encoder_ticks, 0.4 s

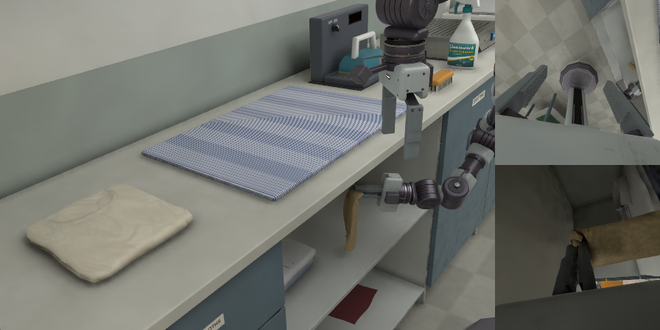R joints -20 40 -32 105 51 10 -57, 454 -338 702, 99 -5 14, 14 1 -99, 6. L joints 148 12 -133 84 -74 58 148, 503 150 1076, 0 0 -100, 0 -100 0, 104. Torso joints 564. Camera 791 920 1423, -2 -90 -43, -99 7 -8
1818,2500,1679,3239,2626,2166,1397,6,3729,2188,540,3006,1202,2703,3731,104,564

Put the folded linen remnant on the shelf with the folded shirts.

1901,2492,1758,3105,2604,2104,1481,6,3730,2188,541,3007,1202,2703,3731,104,564
